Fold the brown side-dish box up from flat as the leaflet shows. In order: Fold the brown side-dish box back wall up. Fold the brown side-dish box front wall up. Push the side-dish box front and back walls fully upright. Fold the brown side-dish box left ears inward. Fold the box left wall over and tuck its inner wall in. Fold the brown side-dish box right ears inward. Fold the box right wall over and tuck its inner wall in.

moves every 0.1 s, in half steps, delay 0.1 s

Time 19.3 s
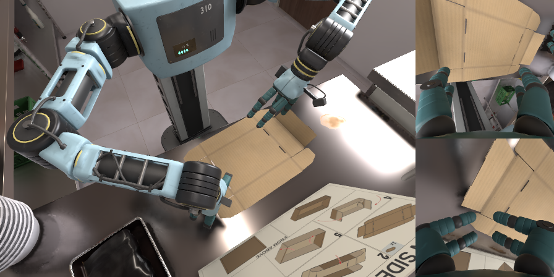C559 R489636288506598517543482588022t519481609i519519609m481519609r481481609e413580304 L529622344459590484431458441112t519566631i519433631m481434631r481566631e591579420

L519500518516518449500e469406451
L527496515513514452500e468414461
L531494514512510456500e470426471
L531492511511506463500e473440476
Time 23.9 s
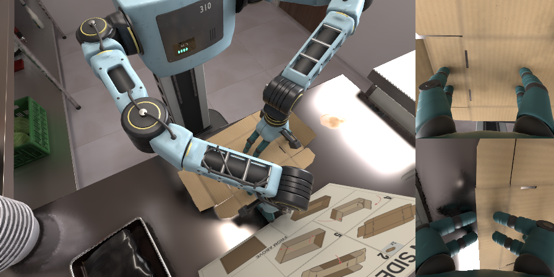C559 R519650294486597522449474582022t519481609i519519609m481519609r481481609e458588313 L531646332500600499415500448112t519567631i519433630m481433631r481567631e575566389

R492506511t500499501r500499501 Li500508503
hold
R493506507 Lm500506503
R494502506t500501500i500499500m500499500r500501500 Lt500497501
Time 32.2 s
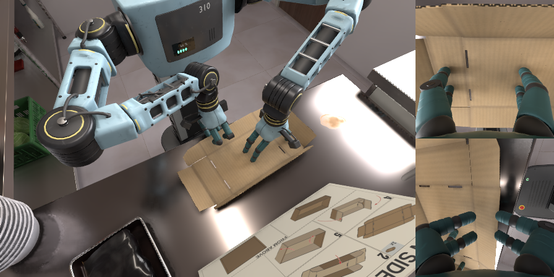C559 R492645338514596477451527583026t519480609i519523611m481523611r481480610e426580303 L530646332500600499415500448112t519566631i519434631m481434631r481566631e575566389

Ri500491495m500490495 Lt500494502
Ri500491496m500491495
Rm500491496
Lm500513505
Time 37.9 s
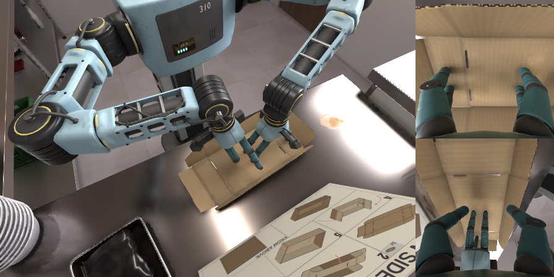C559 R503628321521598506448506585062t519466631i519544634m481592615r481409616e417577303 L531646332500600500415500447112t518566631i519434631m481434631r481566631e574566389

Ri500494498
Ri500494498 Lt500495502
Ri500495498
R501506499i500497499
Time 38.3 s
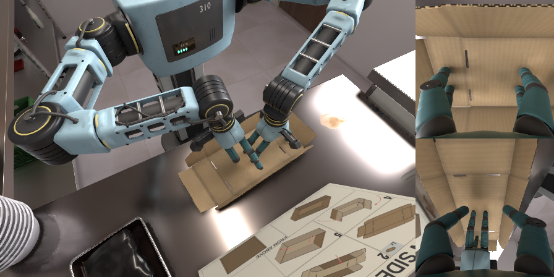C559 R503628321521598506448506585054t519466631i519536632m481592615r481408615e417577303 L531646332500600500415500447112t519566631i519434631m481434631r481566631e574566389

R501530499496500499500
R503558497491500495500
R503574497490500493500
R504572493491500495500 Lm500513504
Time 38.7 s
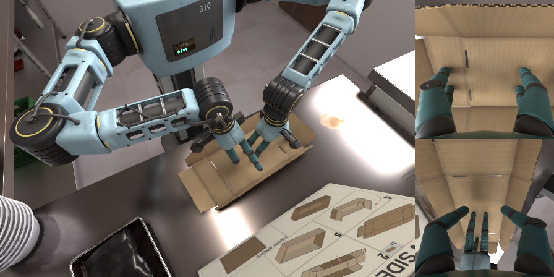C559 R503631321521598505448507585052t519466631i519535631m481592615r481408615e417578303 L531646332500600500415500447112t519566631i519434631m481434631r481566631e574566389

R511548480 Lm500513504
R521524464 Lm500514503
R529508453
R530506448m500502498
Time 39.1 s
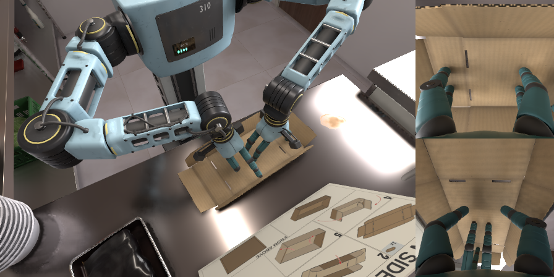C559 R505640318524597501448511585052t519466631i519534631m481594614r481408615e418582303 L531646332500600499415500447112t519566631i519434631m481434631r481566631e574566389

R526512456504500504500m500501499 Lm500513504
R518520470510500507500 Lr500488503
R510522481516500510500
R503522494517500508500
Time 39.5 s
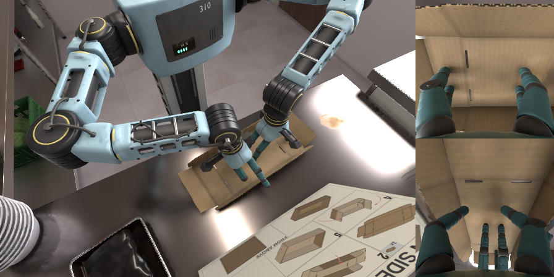C559 R509641313522598504448508585052t519466631i519534631m481597610r481408615e421583303 L531646332500600499415500447112t519566631i519434631m481434630r481566631e575566389

R492514511517500497500e483506500 Lt499495502
R485506527517500483500 Lm500513505r500488504
R484500531519500469500
R485498527523500461500 L500528503
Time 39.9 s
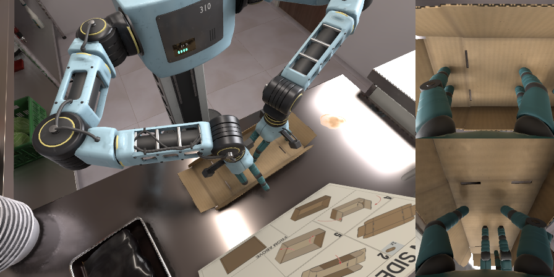C559 R508643314521597513448500585052t519466631i519534631m481597610r481407615e420584303 L531646332500600499415500447112t519566631i519434631m481434631r481566631e574566389

R490500516525500457500r500502501 L501514504503496500500
R493502507526500458500 L503498506503488500500
R499500501519500469500 L503486506503474500500i500512503r500489504
Rr500503502 L503474506501462501500t500495501i500511503e500478506
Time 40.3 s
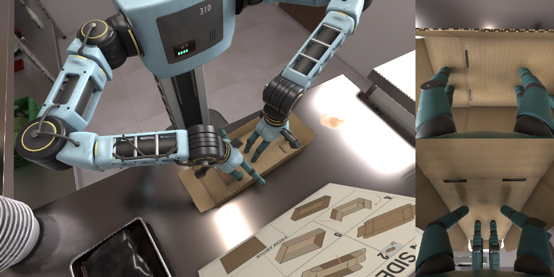C559 R507643317540588524448500585052t519466631i519534631m481596611r481408615e409588305 L531646332500600500416500446112t518566631i519435632m481435632r481565631e575566389

R499498501 L503464506500454500500i500507502r500493503
Rr500501502 L503456506500450500500t501502499i500497499m500499499r500501500
Rr500504504 L503456506500448500500t501504499i500491498m500491497r500508498
R497500503501500499500r500505505 L503456506500448500500t501504499i500490497m500489496r500509497
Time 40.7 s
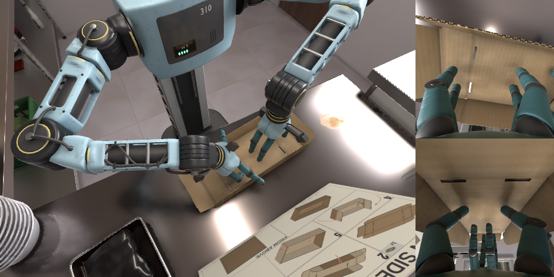C559 R507643317547583529448500585052t519466631i519534631m481596611r481409616e405590306 L531641333500600500432500427103t518562632i519443634m481445635r481557634e575562391

R500502503r500502501 L506458506500448500500m500491497r500508497
R500502503r500498498 L510458507500448500500i500496498
Rm500498501r500495495 L513460510500448500500
Rm500499501r500493493 L517462511500450500500t500501500
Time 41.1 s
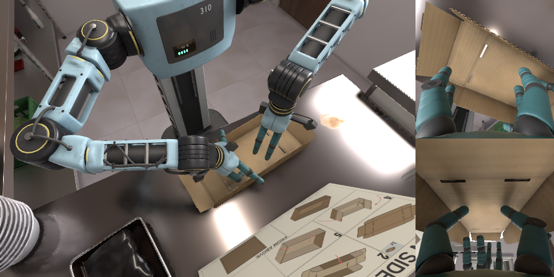C559 R507643317548583529448500585052t519466631i519534631m481596611r481411617e404590306 L532635333500600500452500413112t519565631i519435632m481435632r481565632e575559393

Rm500498501r500493493 L522468515500450500500
Rm500494504r500497497 L527474518500450500500
Rm500492506r500499499 L530482521500448500500
Rm500493506r500501501 L534488522500448500500
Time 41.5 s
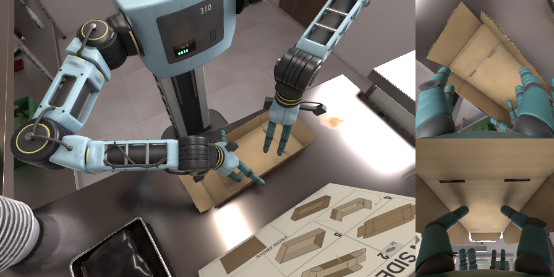C559 R507643317548583530448500585052t519466631i519534631m481593614r481406613e405590306 L535629335500600500477500403112t519566631i519434631m481435631r481566631e577556397

Rm500497504r500502502 L536496523501448499500
Rm500495505 L537500525503450500500e515490531
Rr500502502 L537504525503450500500
Rm500497502r500503503 L539504523500450500500
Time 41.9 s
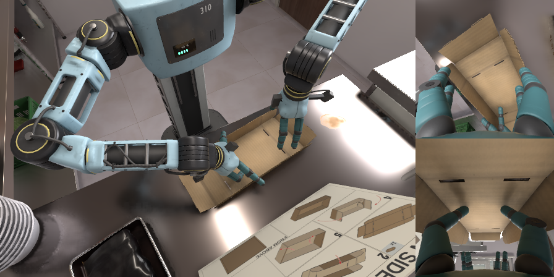C559 R507642317547583530448499585052t519466631i519534631m481591617r481407614e405590306 L540628338500600500504500400112t519566631i519434631m481435631r481566631e579555402

Rm500499500r500504504 L537506525500448500500
Rm500502498r500505504 L537504522500448500500
Rm500503497r500505505 L533504521500448500500
Rm500504497r500506505 L527504518500452500500
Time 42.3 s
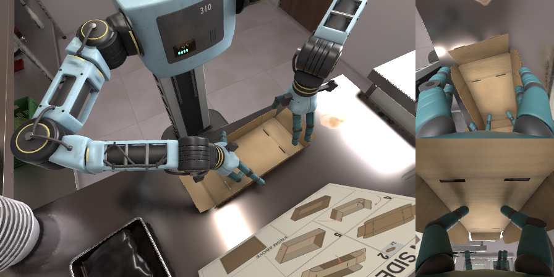C559 R507642317548583530448499585052t519466631i519534631m481591616r481408615e405590306 L546629342499600500531500405112t519566631i519434631m481435631r481566631e582554407

L517504514501464499500
Rm500498502r500500499
R500502503500500500500m500495505
Rm500495504r500501500
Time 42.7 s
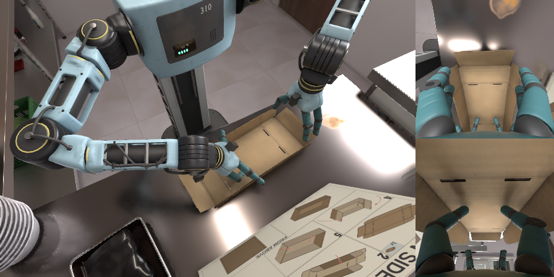C559 R507643317548583529448500585052t519466631i519534631m481595612r481409616e404590306 L550630344499600500551501414112t519566631i519434631m481435631r481566631e583554410

Rr500501500
Rm500498501r500497498
Rm500496503r500498498
Rr500500501
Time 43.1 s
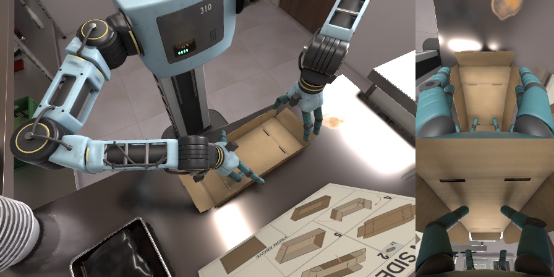C559 R507643317548583529448500585052t519466631i519534631m481592614r481409616e404590306 L550630344500600501552501414112t519566631i519434631m481435631r481566631e583554410

Rm500497503r500501501 Lt500498500i500502500m500493497r500507497
Lt500492500i500509502m500484492r500517491
Lt500485503i500512503m500483491r500517491
Lt500483502i500513503m500484490r500516490
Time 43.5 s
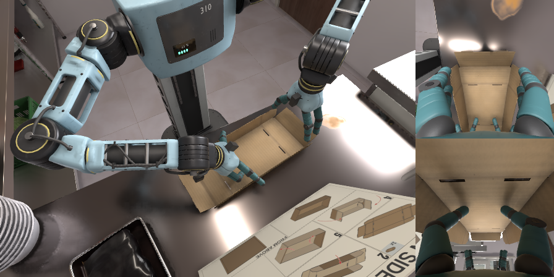C559 R507643317548583529448500585052t519466631i519534631m481592615r481406614e405590306 L550630344500600501552501414111t519564632i519436631m481429629r481572629e583554409

Lt500482501i500511502m500486490r500514490
Lt500486499i500509501m500489492
Lt500487498i500507500
Li500506500
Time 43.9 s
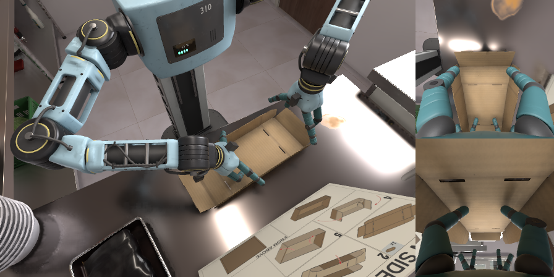C559 R507643317548583530448500585052t519466631i519534631m481592615r481406614e405590306 L550630344500600501552501414077t519543633i519450634m481411618r481590618e583554409

Li500506499
Lt500498499i500506499r500501499
Li500505499
Li500505499
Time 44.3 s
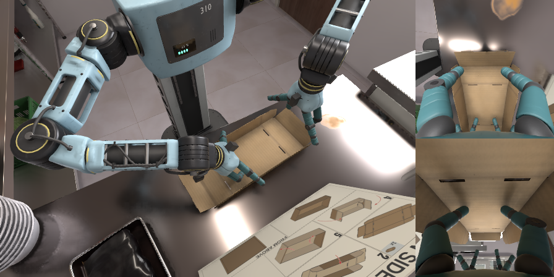C559 R507643317548583530448500585052t519466631i519534631m481592615r481406614e405590306 L550630344500600501552501414062t519535632i519457634m481408615r481592615e583554409

Li500505498m500500499
Li500505498
Li500504498m500500499
R499502501 L500500500497500503500i500503499m500499500
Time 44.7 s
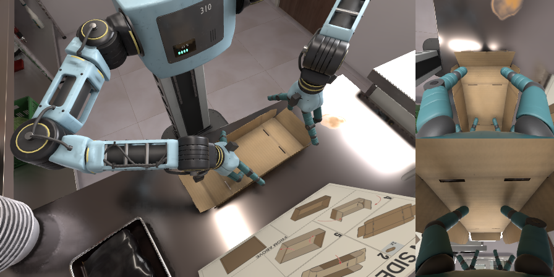C559 R507643317548583530448500585052t519466631i519534631m481592615r481406614e405590306 L550630344500600501552501414055t519534631i519463632m481408615r481592615e583554409

R499508501 L501506501490500516500
R499512501 L504514504482500527500
R500518503 L506526506477498539500
R501520501m500500501r500504503 L507534507474498542500
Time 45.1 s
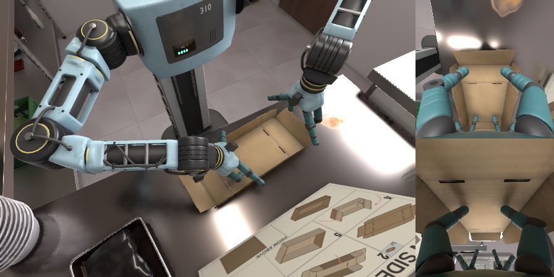C559 R507643317548583530448500585052t519466631i519534631m481592615r481406613e404590306 L550630344494600497552501414053t519534631i519466631m481407615r481592615e585556412

Rr500505504 L509540505474498544500
R500520500t500501501i500500501m500496503r500506505 L507542504473500546500
Rm500494506r500508507 L507542504473500546500
Rt500500502i500499503m500495505r500509508 L507540504474498544500
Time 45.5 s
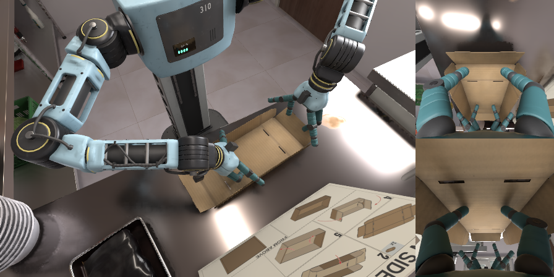C559 R507643317548583529448500585052t518466631i519535630m481596612r481407614e405590306 L550636344472595484552501415052t519534631i519466631m481407615r481592615e590565423

Ri500498503m500492507r500509508 L507534504477498539500
L506528503481498529500
Rt500499498i500499499m500498501r500500499 L506518500488498519500
Ri500499498m500499501
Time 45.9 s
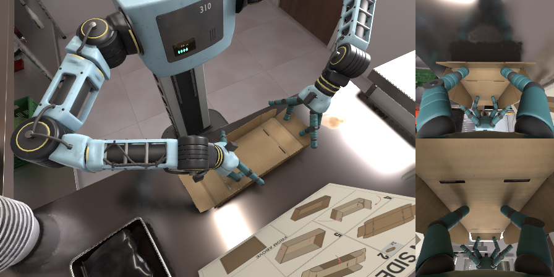C559 R507643317548583529448500586052t518466632i519535632m481593614r481408616e405590306 L551641345453584472552501415052t519534631i519466631m481407615r481592615e592574432

Rt501499497i500500498m500498502 L501504499
Rt501499497i500499498m500495504r500501501
Rt501498499i500498499m500492506r500501501 Lt500501500
Rt500498501i500497501m500491508 Lt499502501
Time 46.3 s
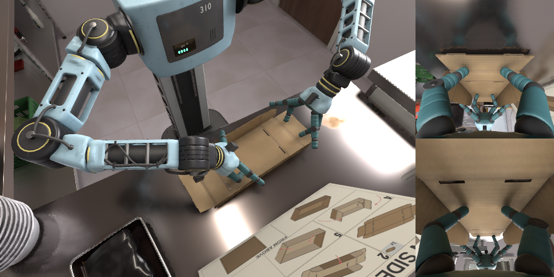C559 R507643317548583529448500586053t519466629i519535629m481595612r481408615e405590306 L551642345450581469553500415052t519534631i519466631m481407615r481592615e592576433

hold
Rt499501505i500496503m500500501 Lt500502501m500505504r500496504
Rt499503505i500494503r500502503 Lm500511509r500489508
Rt499505505m500502499r500505505 Lt501500499m500512509r500489508
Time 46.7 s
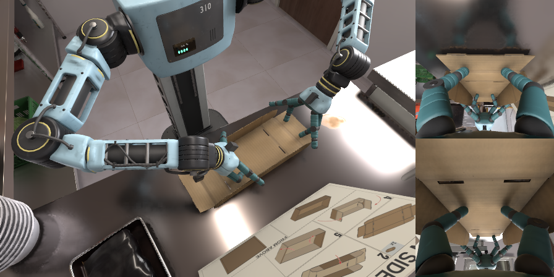C559 R507643317548583529448500586053t519465630i519534630m481591616r481407614e405590306 L551642345450581469553500415054t518535632i519466631m481408615r481592615e592576433

Rt500503504i500493503r500505505 Lt502499499m500515510r500488509
Rt502503501m500502498 Lt502498498m500517510r500483510
Rt503501498i500493501m500502498r500502502 Lt501497498m500517509r500483509
Lt500497499m500517508r500486507
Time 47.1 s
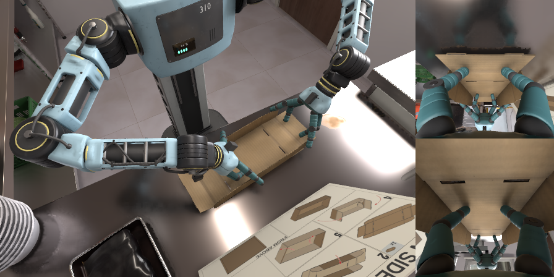C559 R507643317548583528449501586051t517467635i519534633m481594614r481410618e404590306 L551642345450581469553500415053t520534630i519466631m481426628r481576627e592576433

Rt501499496i500500498m500499501r500495495 Lt499497500m500518507r500485506
Rt501498494i500503497 Lt498499502m500518506r500483506
Rt501497494i500505497r500495495 Lt497501503r500485505
Ri500503498m500500499 Lt497504503m500505500r500490502
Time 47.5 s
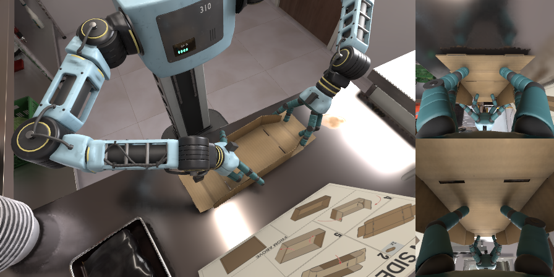C559 R507643317547583530448499585052t518466630i519534631m481594613r481407615e405590306 L551642345450581469553500415050t519532630i519466631m481441635r481562634e592576433

Rt501498500i500502501m500501499r500500499 Lt498506502m499501499r499496500
Rt500499505i500499503m500499500r500501501 Lt500506501i500501501m499499499r499499500
hold
Rt499501505i500497503m500496504r500502502
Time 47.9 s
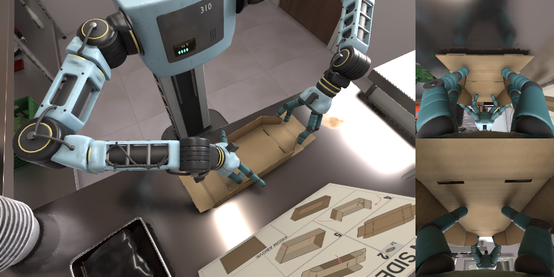C559 R507643317548583529448499586053t519465629i519535629m481595612r481406613e405590306 L551642345450581469553500415056t516538633i519466631m481446635r481555635e592576433

Rt498501505i500495503m500496504
Rt498502505i500494503
Rt499502503m500496504 L499502496
Rt501502500
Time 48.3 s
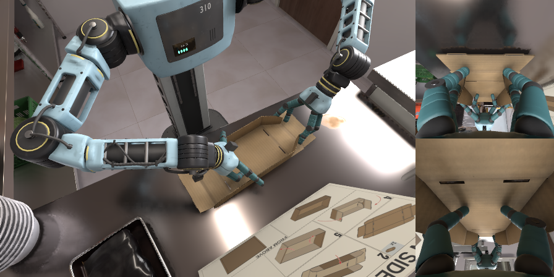C559 R507643317548583528449500586052t517466633i519534632m481592615r481407615e404590306 L551642345450581469553500415056t517539633i519466632m481445635r481555636e592576433

Rt503502497m500498502
hold
Rt502500497i500501499m500504496
Rt502500496i500501497r500502501
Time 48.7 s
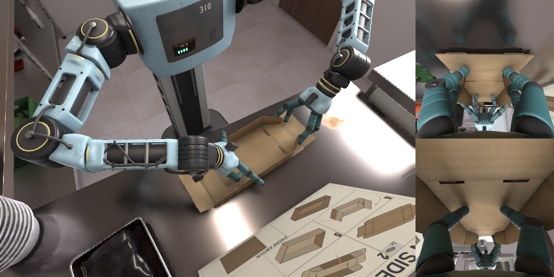C559 R507643317547583530448499585051t518466632i519534632m481591617r481407615e405590306 L551642345450581469553501415057t517539633i519466632m481445635r481555636e592576433

Ri500503497m500504496
Rt502499498i500502498r500503502
Rt501498501i500501500r500503503 L499502499t502497498i500500499m500494497r500506497
Rt501497504i500498503 Lt503492496i500500498m500500499
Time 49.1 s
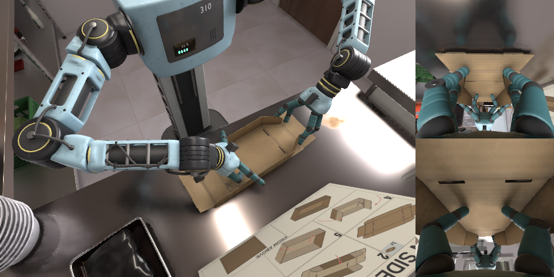C559 R507644317548583529448500585052t519467628i519536628m481595612r481409615e405590306 L551642345450581469553501415057t517539633i519466632m481445635r481555636e592576433

Lt504493495i500500497m500498498r500506496
Lt503492495i500500499m500501499r500502498
Rt499498502i500498503m500498502r500498498 Lt501495496m500503499r500494500
Rt498498502i500497503r500497497 Lt499498500i500500501m500507500r500490502
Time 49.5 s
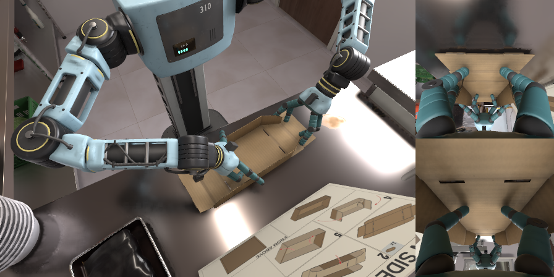C559 R507643317548583528448501586052t519467631i519535630m481596612r481410616e405590306 L551642345450581469553500415048t521530628i519466630m481442633r481561632e592576433

Ri500496503m500497503r500495496 Lt497504504m500512501r500486502
Rt499497501r500499499 Lt498505505i500500502m500517502r500482503
Rt500497499i500497502m500498502r500501501 Lt498505503m500518502r500482502
Rt502498498i500498501m500499500 Lt499506503m500518501r500482501
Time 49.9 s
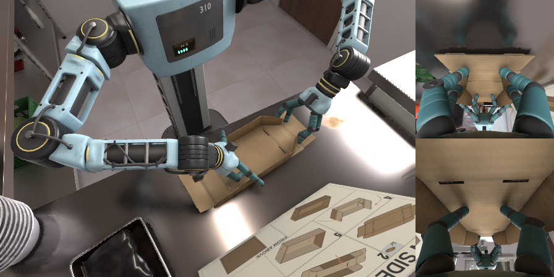C559 R506643317547583529448499586052t517466632i519533632m481594614r481406613e405590306 L551642345450581469553500415050t519532630i519466631m481451633r481549634e592576433

Lt499506502m500515500r500488500
Rt502503499i500502498m500501499r500502502 Lt500501500m500508499r500497499
Rt502504500m500499501r500504503 Lt501498498i500500499m500498498r500506497
Rt502505500i500502497r500505504 Lt502495496m500493497
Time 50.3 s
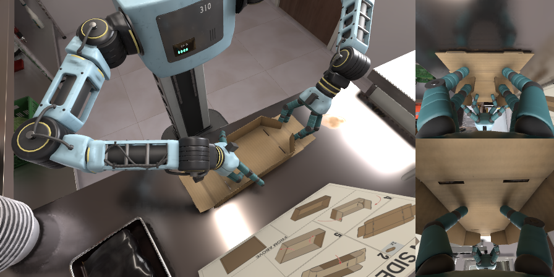C559 R507643317547583530448498585053t518464630i519534631m481593614r481407614e405590306 L551642345450581469553500415055t517537633i519466632m481468634r481535635e592576433

Rt502505502i500500499m500496503r500505504 Lt501497498i500500498r500506497
Ri500498500m500494505 Lt500499500m500499498r500500498
Rt501503503i500496502m500492506r500502502 L490500493503500494500t500505501i500496500m500500499r500497498
Rt500498500i500497502m500499501r500497497 L474502484511502483500t500506501r500496499e495472451
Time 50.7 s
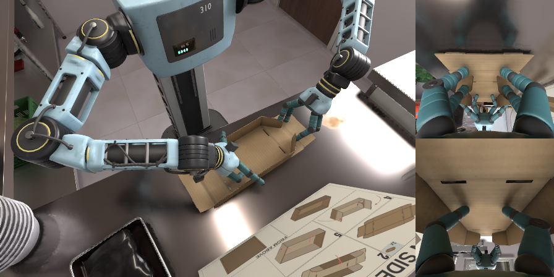C559 R507643317548583528448502586053t519467631i519536629m481593614r481410617e404590306 L551642344450581469553500415051t519533630i519466630m481462632r481541632e592576433

Rt499497500i500495503m500499502r500496497 L451500470519500469500t500506501i500497501e486448411
Rt499497499i500493503m500497504r500496497 L430496455525500460500r500498500
Rt499498498 L416492446526500456500m500499500
Rt500500498m500496503r500501500 L410488444526500453500t500499500
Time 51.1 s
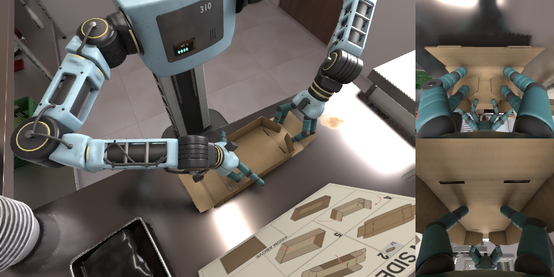C559 R507643317547583529448500586052t518465631i519533631m481592615r481406614e405590306 L546643341460588476552501415061t519539631i519462631m481463631r481538631e591570423

Rt500502499i500496502m500499501 L421488452522500460500
L446492467515500473500t500498500
hold
hold
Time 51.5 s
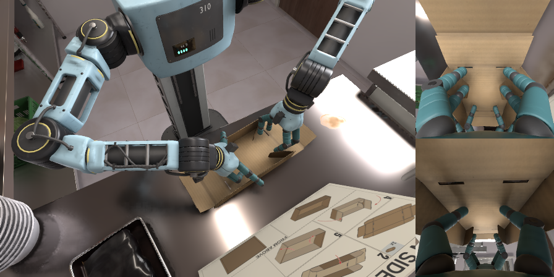C559 R506643317547583531448498585051t518465630i519533632m481591617r481408615e405590306 L534641334480597488552501415060t519538631i519462631m481463631r481537631e582561402

R503520503 Lr500501500
L500500500
L507500504501500496500
Rt501500502i500503499m500505496r500500501 L521498512505500491500
